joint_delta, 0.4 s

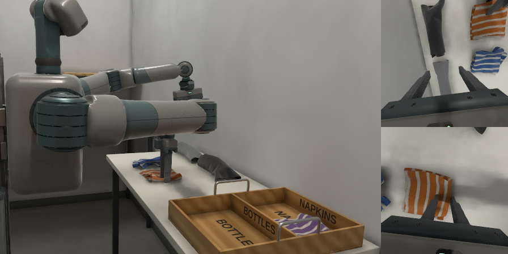R joints 89 -19 -96 73 -90 83 -87, 487 272 14, 0 2 -100, -1 -100 -2, 38. L joints 103 57 -91 79 91 -92 -68, 688 490 190, 17 0 -99, -99 0 -17, 93. Torso joints 606. Base. Camera 10 -1048 445, 40 90 -16, 92 -40 4

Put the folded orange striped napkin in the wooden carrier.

R498491499485501500494490 B500500500
